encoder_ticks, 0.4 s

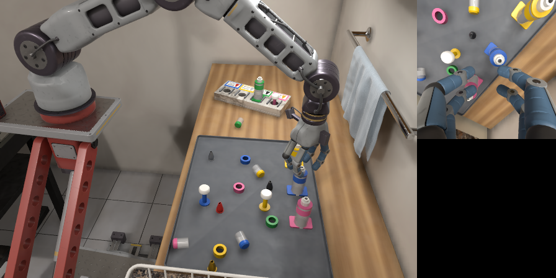R joints 95 59 68 0 53 -47, 124 -705 141, 0 0 -100, 67 -74 0, 35, tips 19 -26 146, 18 26 147, -18 25 147, -18 -25 147. Torso joints 562. Base. Camera -582 -596 739, 78 17 -60, 20 -98 -1
3127,2720,2821,2052,2653,1510,35,19,-26,146,18,26,147,-18,25,147,-18,-25,147,562,0,0,2048

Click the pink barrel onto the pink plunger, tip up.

3194,2767,2745,2048,2682,1540,35,19,-26,146,18,26,147,-18,25,146,-18,-25,147,562,0,0,2048
